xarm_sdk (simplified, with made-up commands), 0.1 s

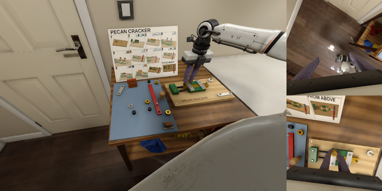R 440 -505 59, 0 0 -100, -34 -94 0, 24. L 347 350 190, 0 0 -100, 33 -94 0, 128. Base. Head -29 46. Camera 140 -40 440, 61 -34 -72, -49 -87 0
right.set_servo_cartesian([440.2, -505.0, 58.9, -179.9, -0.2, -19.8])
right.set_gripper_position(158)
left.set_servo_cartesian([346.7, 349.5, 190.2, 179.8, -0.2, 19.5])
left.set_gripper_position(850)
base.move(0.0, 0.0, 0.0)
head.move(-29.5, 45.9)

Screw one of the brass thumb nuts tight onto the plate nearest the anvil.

right.set_servo_cartesian([440.0, -505.1, 58.9, -179.9, -0.2, -26.8])
right.set_gripper_position(63)
left.set_servo_cartesian([346.6, 349.6, 189.9, 179.8, -0.2, 19.5])
